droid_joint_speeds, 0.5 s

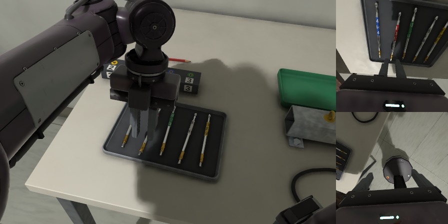R joints 7 -6 -45 98 0 -107 45, 369 71 185, 0 0 -100, 0 -100 0, 110. L joints 11 -3 58 78 -65 -103 -117, 345 404 52, -15 -19 -97, 79 -61 0, 19. Torso joints 902. Camera 248 114 441, 30 60 -74, 91 -42 3

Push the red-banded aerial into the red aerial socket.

[0.00, 0.00, 0.00, 0.00, 0.00, 0.00, 0.00, 0.00, 0.01, 0.02, 0.00, -0.04, -0.04, -0.02, -0.08, 0.83, 0.000]
